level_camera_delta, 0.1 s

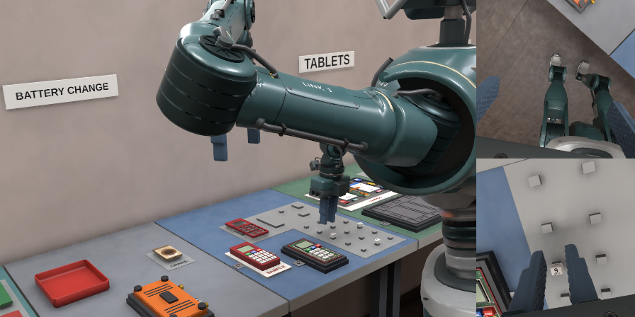R 224 531 1314, -8 100 -3, 79 8 60, 21. L -8 190 809, 1 100 0, 45 -1 89, 110. Base. Camera 1401, -1 26 97, 100 4 0

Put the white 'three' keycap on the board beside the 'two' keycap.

R516500550501500496500 L500500500 B500500500
